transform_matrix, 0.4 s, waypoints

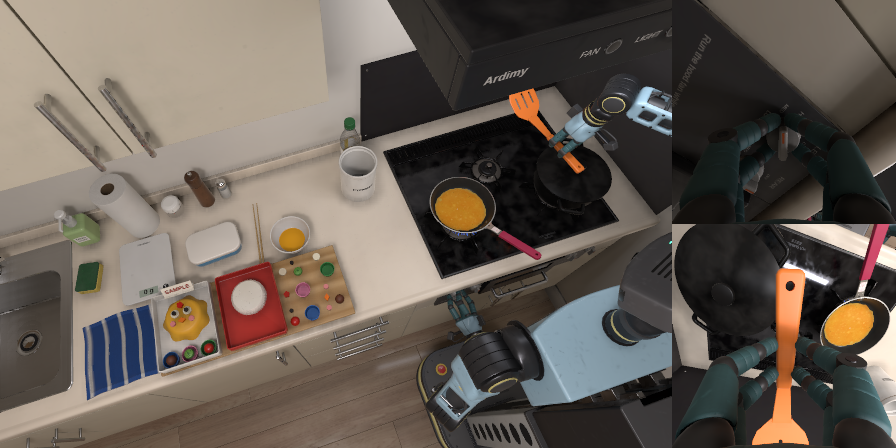R 528 -228 1150, 15 5 -99, -29 96 0, 15, tips 19 -13 130, 19 18 131, -19 15 131, -19 -14 131. L 316 86 734, 100 1 -1, 0 65 76, 3, tips 19 8 129, 19 -11 129, -19 -17 130, -19 16 131. Base. Camera 45 521 2061, 44 -9 -89, -29 -95 -5
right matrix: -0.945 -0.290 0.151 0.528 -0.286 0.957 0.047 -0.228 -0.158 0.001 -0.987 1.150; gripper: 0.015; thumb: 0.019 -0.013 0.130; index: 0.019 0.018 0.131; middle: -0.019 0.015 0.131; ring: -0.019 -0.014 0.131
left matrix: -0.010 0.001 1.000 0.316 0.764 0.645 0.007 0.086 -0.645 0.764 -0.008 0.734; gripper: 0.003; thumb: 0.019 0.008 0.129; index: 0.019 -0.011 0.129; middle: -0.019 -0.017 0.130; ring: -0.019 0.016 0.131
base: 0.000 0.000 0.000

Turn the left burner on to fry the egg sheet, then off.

right matrix: -0.945 -0.290 0.152 0.528 -0.286 0.957 0.048 -0.229 -0.159 0.002 -0.987 1.150; gripper: 0.000; thumb: 0.019 0.013 0.117; index: 0.020 -0.023 0.105; middle: -0.018 -0.029 0.094; ring: -0.018 0.027 0.101
left matrix: -0.003 -0.001 1.000 0.316 0.764 0.646 0.003 0.085 -0.646 0.764 -0.001 0.737; gripper: 0.000; thumb: 0.017 0.002 0.126; index: 0.024 0.012 0.116; middle: -0.013 0.009 0.117; ring: -0.012 -0.006 0.121
